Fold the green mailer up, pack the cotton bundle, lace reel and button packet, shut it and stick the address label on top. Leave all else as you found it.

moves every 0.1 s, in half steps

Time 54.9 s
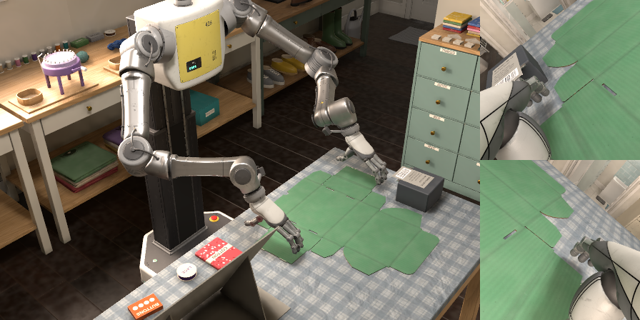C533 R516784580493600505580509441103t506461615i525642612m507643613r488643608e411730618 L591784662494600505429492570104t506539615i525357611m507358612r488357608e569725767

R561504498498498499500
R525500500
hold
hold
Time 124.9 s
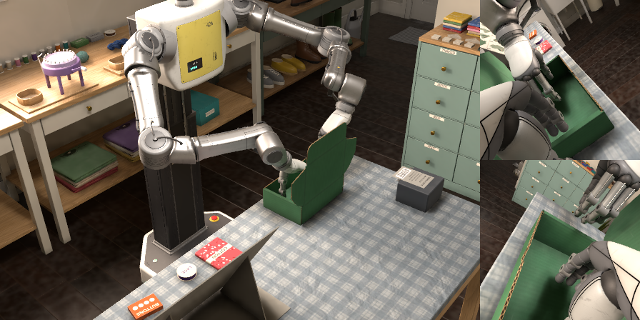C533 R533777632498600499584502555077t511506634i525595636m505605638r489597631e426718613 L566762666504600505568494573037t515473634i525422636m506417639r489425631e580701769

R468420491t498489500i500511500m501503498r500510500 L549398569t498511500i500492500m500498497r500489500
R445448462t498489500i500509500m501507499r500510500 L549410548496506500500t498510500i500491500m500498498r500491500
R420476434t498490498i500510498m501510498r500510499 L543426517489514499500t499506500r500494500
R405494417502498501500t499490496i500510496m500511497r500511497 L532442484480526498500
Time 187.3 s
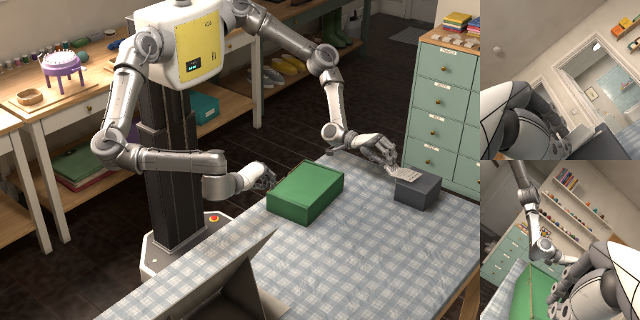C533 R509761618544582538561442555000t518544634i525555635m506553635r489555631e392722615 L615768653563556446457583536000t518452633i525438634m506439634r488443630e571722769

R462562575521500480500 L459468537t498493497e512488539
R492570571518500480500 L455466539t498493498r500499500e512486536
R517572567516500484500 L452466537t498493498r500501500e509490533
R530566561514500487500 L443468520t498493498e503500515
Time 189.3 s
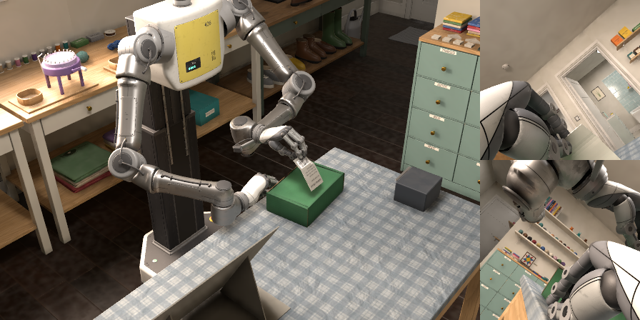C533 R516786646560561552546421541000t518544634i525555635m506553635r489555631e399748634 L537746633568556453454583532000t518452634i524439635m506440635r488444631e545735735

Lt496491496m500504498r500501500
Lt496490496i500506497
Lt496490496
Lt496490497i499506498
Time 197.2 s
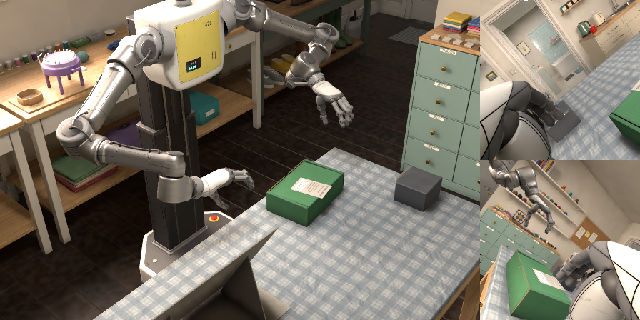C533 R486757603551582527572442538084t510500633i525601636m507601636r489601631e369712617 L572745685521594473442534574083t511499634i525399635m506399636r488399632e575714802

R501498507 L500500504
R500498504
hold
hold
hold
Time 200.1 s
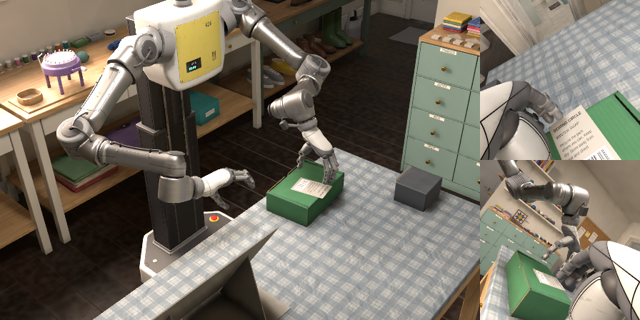C533 R486758603551582527572442538084t510500633i525601636m507601636r489601631e369712617 L549758633484599501419486557087t511499634i524398636m506393636r488399632e558717734

L544454601490514481500
L553460614488516477500m500504500
L555466618488518477500e556492628
L555468618488518477500m500501500e550484636
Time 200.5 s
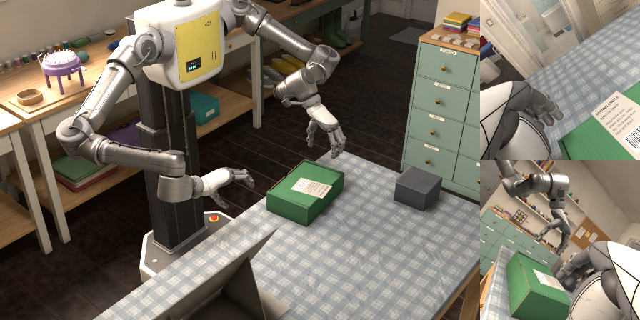C533 R486757603551582527572442538084t510500633i525601636m507601636r489601631e369712617 L558750652497600494424502565083t511499634i525399636m506399635r488399632e571717758

L554468615489518475500e541482640
L550470611489518475500e528480637
L531480572493512484500
L511492529
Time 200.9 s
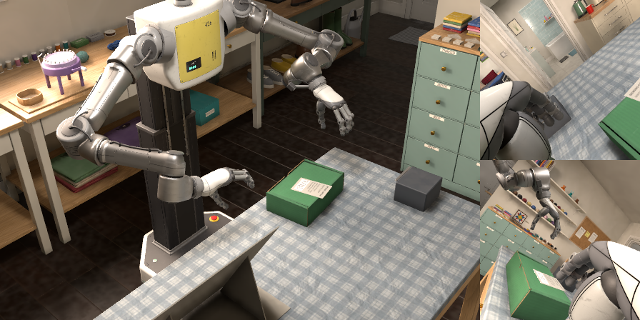C533 R486757603551582527572442538084t510500633i525601636m507601636r489601631e369712617 L570744674513598485435520573083t511499634i525399636m506399635r488399632e577714784

hold
L500500500
hold
hold
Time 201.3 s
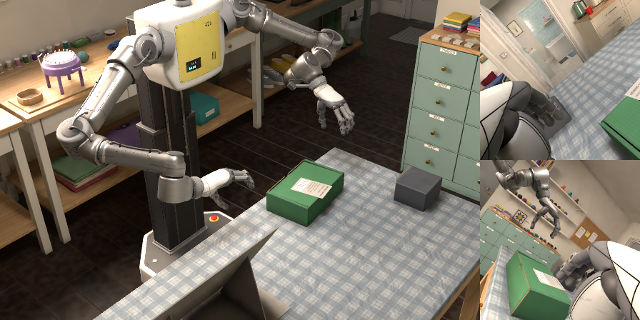C533 R486758603551582527572442538084t510500633i525601636m507601636r489601631e369712617 L570744674514598485436521574083t511499634i525399636m506399635r488399632e577713785

L501498507
hold
hold
hold
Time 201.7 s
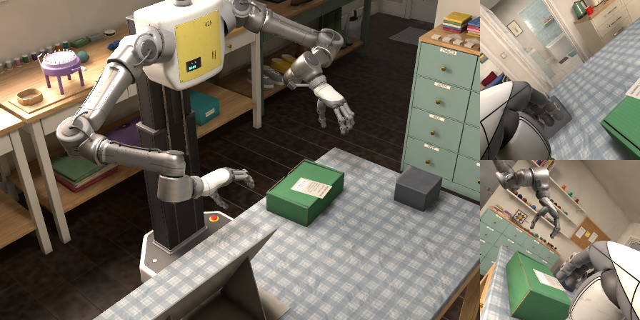C533 R486757603551582527572443538084t510500633i525601636m507601636r489601631e369712617 L570744675514598485436521574083t511499634i525399636m506399635r488399632e577713785

hold
hold
hold
hold
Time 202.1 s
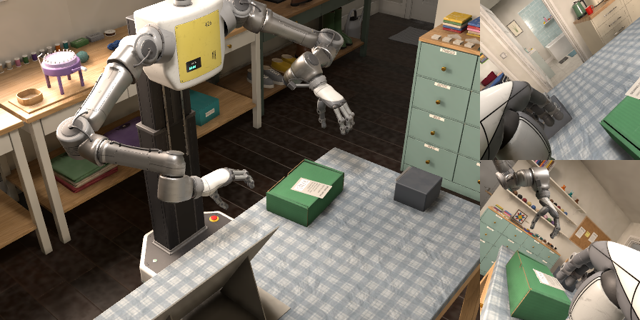C533 R486757603551582527572442538084t510500633i525601636m507601636r489601631e369712617 L570744675514598485436521574083t511499634i525399636m506399635r488399632e577713785

hold
hold
hold
hold
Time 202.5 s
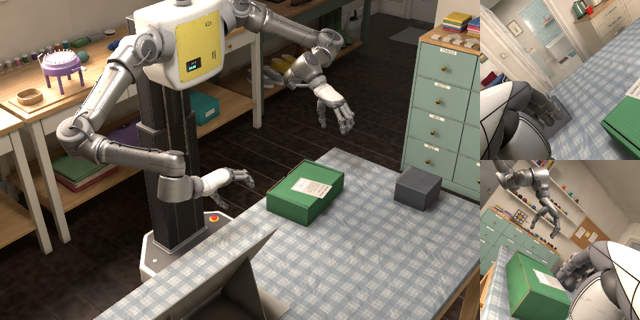C533 R486757603551582527572442538084t510500633i525601636m507601636r489601631e369712617 L570744675514598485436521574083t511499634i525399636m506399635r488399632e577713785

done
